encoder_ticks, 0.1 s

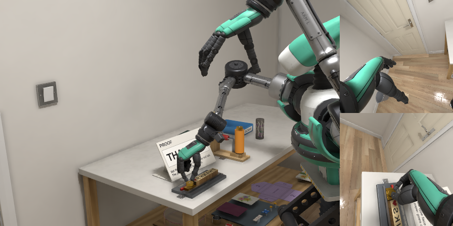R joints 115 42 -120 121 53 -56 80, 481 -72 57, 1 0 -100, 97 24 1, 0, tips 15 35 124, 16 58 125, 6 44 74, -10 40 66, -22 39 60. L joints 145 66 -75 91 95 -115 26, 379 356 511, 1 0 -100, -100 0 -1, 96, tips 15 12 123, 21 -106 124, 4 -106 125, -13 -107 122, -28 -104 102. Torso joints 245. Base. Camera 479 1275 652, 4 -97 -25, -100 -3 -4
3356,2528,686,3424,2645,1415,2960,0,15,35,124,16,58,125,6,44,74,-10,40,66,-22,39,60,3697,2802,1200,3084,3130,741,2348,96,15,12,123,21,-106,124,4,-106,125,-13,-107,122,-28,-104,102,245,0,0,2048

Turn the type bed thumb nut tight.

3373,2548,661,3412,2689,1508,2826,1,15,35,124,16,58,125,6,44,74,-10,40,66,-21,39,60,3695,2803,1199,3087,3130,743,2349,96,15,12,123,21,-106,124,4,-106,125,-13,-107,122,-28,-104,102,246,0,0,2048
